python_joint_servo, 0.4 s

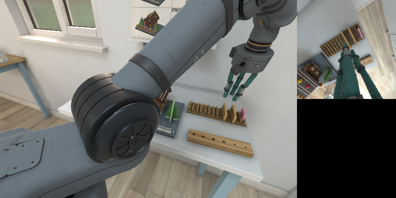R joints 43 -10 48 60 -14 76 -69, 621 -361 950, 18 2 -98, 21 -98 2, 27. Torso joints 734. Base. Camera 48 -207 1248, 77 29 -56, 36 -93 1
arm.servo_j([0.751, -0.168, 0.839, 1.041, -0.242, 1.319, -1.212])
arm.gripper.move(0.027)
torso.move(0.734)
base.move(0.000, 0.000, 0.000)

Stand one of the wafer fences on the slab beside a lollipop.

arm.servo_j([0.726, -0.135, 0.933, 1.081, -0.168, 1.119, -0.962])
